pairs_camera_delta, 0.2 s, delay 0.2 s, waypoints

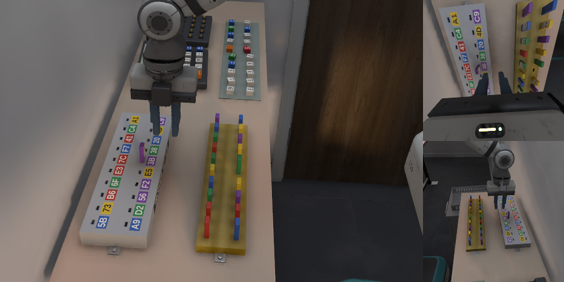R -84 -24 927, -3 79 61, 100 6 -3, 23. Camera 636, 3 -79 -62

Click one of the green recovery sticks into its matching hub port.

position x=+80 y=+18 z=+7 rotation rx=-0.1 ry=+0.3 rz=-0.4
